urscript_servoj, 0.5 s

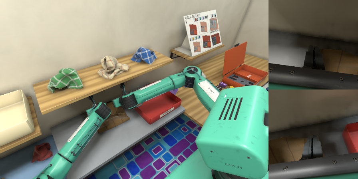R joints 98 23 -105 99 -141 71 -88, 735 -52 944, 81 -2 -58, -2 -100 0, 2. L joints 71 30 -71 99 28 -77 64, 751 107 941, 80 -2 -60, -2 -100 0, 2. Torso joints 545. Base. Camera 65 281 1605, 64 -46 -61, -59 -81 -1
servoj([1.7060, 0.4018, -1.8378, 1.7203, -2.4660, 1.2344, -1.5290]) # right
rq_move(251) # right
servoj([1.2460, 0.5186, -1.2347, 1.7331, 0.4805, -1.3473, 1.1221]) # left
rq_move(251) # left
set_torso([0.545])
set_base([0.000, 0.000, 0.0000])

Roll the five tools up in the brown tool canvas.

servoj([1.7134, 0.4101, -1.8406, 1.7616, -2.5189, 1.2602, -1.4906]) # right
rq_move(255) # right
servoj([1.2392, 0.5337, -1.2309, 1.7790, 0.4357, -1.3507, 1.1491]) # left
rq_move(255) # left
set_base([0.000, 0.000, 0.0001])
